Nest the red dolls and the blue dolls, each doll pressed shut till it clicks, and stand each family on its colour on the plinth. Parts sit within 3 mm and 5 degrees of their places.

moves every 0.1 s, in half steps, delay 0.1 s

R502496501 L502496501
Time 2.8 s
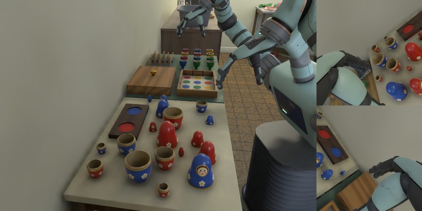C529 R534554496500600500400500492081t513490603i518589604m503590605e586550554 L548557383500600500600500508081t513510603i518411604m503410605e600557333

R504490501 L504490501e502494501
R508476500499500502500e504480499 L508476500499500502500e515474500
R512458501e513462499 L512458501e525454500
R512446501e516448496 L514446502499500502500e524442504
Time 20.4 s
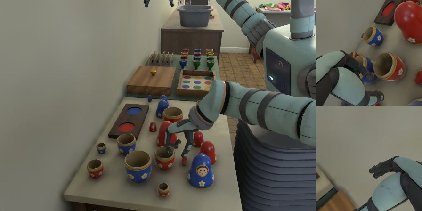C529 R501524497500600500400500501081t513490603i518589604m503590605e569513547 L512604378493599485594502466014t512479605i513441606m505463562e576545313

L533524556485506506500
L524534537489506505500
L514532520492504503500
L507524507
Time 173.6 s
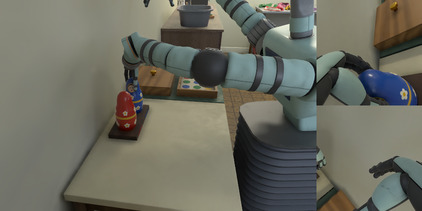C529 R501524498500600500400500501081t513490603i518589604m503590605e569513547 L473593462501600500542500409054t512496605i520429605m505429606e531547386

Lt500503500
hold
L502494496
L502480496
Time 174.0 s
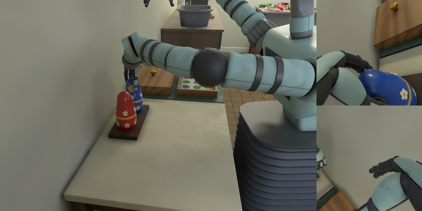C529 R501524498500600500400500501081t513490603i518589604m503590605e569513547 L473592461501600500542500409062t512498605i520424605m505423606e531547385

L504464499
L508448499
L512438499
L530432500t501499500e507460493
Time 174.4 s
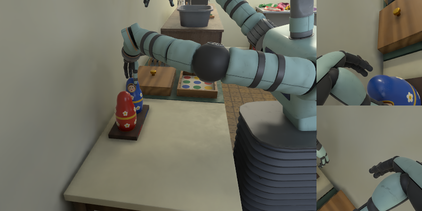C529 R501524498500600500400500501081t513490603i518589604m503590605e569513547 L474584462501600500542500409063t512499605i520423605m505423606e531544386

L548432500e511450479
L562442502
L568458502
L556472503
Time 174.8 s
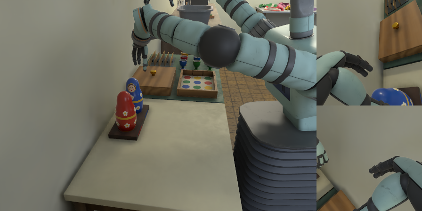C529 R501524498500600500400500501081t513490603i518589604m503590605e569513547 L485572462500600500542500409062t513498605i520423605m505423606e534534381

L540484501
L520494498
L508496499
hold
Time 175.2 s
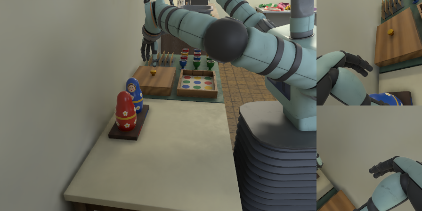C529 R501524498500600500400500501081t513490603i518589604m503590605e569513547 L492569463500600500542500409062t513498605i520423605m505423606e535529377

hold
hold
hold
hold
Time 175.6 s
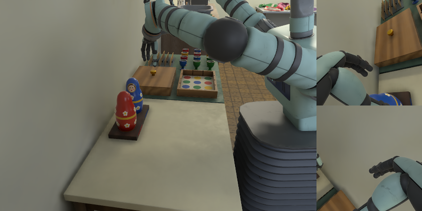C529 R501524498500600500400500501081t513490603i518589604m503590605e569513547 L492569463501600500542500409062t513498605i520423605m505423606e535529377

hold
hold
hold
hold
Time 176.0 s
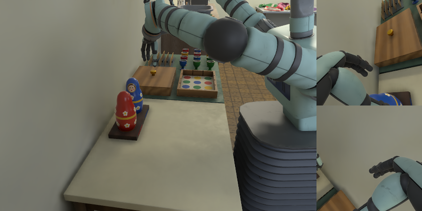C529 R501524498500600500400500501081t513490603i518589604m503590605e569513547 L492569463501600500542500409062t513498605i520423605m505423606e535529377

done
